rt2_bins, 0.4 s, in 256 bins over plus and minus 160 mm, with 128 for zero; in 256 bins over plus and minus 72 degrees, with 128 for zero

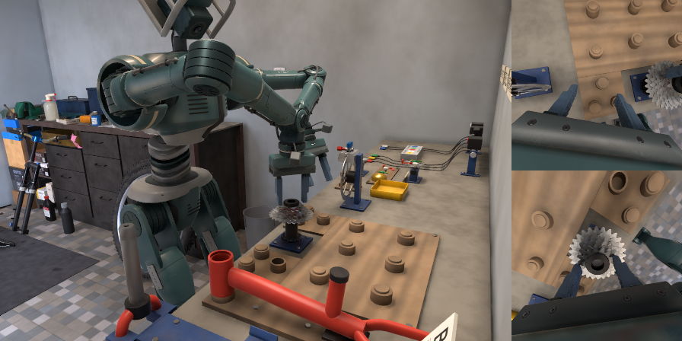R 385 -16 120, -1 0 -100, -72 -69 1, 57. L 392 161 122, 43 -18 -88, -38 -92 0, 69. Base. Camera 776 -834 469, -50 82 -28, 86 51 -3

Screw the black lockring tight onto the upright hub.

0 128 127 134 128 128 128 124 128 128 128 128 128 128 96 128 128 128
